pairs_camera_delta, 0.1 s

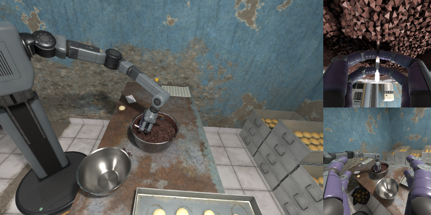R -457 33 311, 69 -30 65, 66 62 -42, 151, tips 22 -87 176, 22 87 176, -22 87 176, -22 -87 176. L -132 149 1034, -45 73 51, 3 58 -81, 1, tips 22 11 156, 22 -9 156, -22 -11 156, -22 13 156. Camera 827, 8 -82 -57

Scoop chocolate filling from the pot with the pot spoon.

R: position x=+0 y=+0 z=+0 | L: position x=+15 y=+3 z=-1 rotation rx=+0.0 ry=+4.0 rz=-5.8 grip=-1 thumb thumb_x=+0 thumb_y=-2 thumb_z=-1 index index_x=+0 index_y=+5 index_z=-3 middle middle_x=+0 middle_y=+5 middle_z=-2 ring ring_x=+0 ring_y=-4 ring_z=-2
